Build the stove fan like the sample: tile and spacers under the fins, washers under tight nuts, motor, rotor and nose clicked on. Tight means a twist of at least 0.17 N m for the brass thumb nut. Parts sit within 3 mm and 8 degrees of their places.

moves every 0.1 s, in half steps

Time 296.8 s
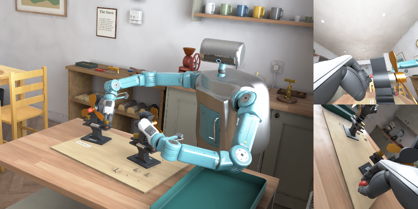C517 R447663675500600500489500401014t515532624i521561625m503560625e496611750 L490630592464537585564576494000t521457580i518456623m506457574e591645558

hold
hold
hold
R518488491495498509500e506490521
R540476482488496518500e515486544
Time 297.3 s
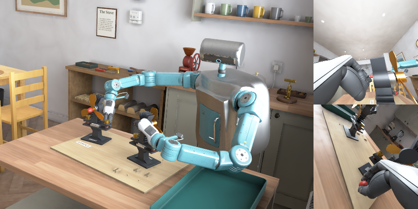C517 R448662674498600499489499401014t515532624i521561625m503560625e496610752 L490630592464537585565576494000t521457580i518456623m506457574e591645558

R561464476480494525500
R574458469473494530500
R583456461468494534500t500512496
R588456455466492535500t500514496i500490497m501495498
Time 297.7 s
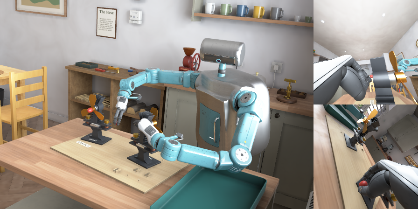C517 R461653667477595481495479402014t515532624i521561625m503560625e502609765 L490630592464537585564576494000t521457580i518456623m506457574e591645558

R589460448464486535500t500516495i500489496m501494497
R585466443466484535500
R582472436469480536500
R581476432472478537500t501517495
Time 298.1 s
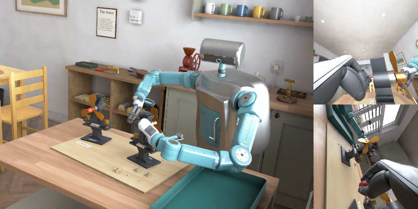C517 R479645655458579456514458410013t515532624i522560625m504560625e505614768 L490630592464537585564576494000t521457580i518456623m506457574e591645558

R577480429475478540500
R575480428478480543500
R575480428481482544500
R576480431483486545500
